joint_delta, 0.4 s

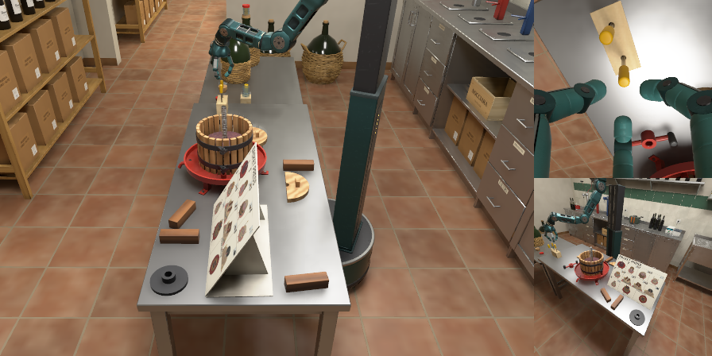R joints 4 26 74 -16 -63 -155, 586 -65 212, 0 0 -100, -89 45 0, 36, tips 0 -27 152, 23 13 153, -23 13 153. Torso joints 829. Base. Camera -339 1697 982, 29 -77 -57, -93 -37 2

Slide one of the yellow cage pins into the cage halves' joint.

R494501461481532523499t500500500i500500500m500500500 B500500500
